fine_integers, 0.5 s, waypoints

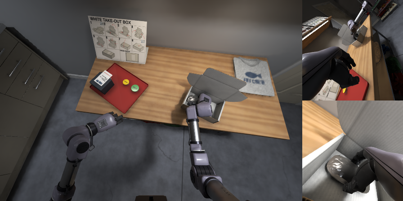R 512 -338 22, 9 -5 -99, 86 -50 10, 66, tips 15 4 125, 24 85 126, 5 86 125, -12 43 55, -28 40 51. L 354 198 142, 43 -14 -89, -30 91 -29, 31, tips 15 -24 124, 22 -69 125, 5 -70 125, -11 -40 66, -27 -38 59. Base. Head 0 69. Camera 216 0 808, 36 0 -93, 0 -100 0
51151,-33822,2177,26479,15144,768,6624,1485,435,12455,2397,8527,12578,500,8589,12539,-1181,4311,5532,-2774,4011,5069,35388,19792,14244,-5089,26604,-3157,3092,1495,-2392,12413,2250,-6938,12484,500,-7029,12499,-1129,-4000,6637,-2704,-3756,5920,0,0,0,3,11984

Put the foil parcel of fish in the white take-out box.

51138,-33790,2086,26461,15140,776,6954,1482,326,12453,2409,8755,12575,500,8800,12487,-1170,4315,5525,-2753,4018,5062,35363,19785,14244,-5089,26604,-3155,3097,1513,-2325,12389,2222,-6946,12482,500,-7065,12501,-1156,-4030,6694,-2707,-3755,5928,2,11,1,28,11986
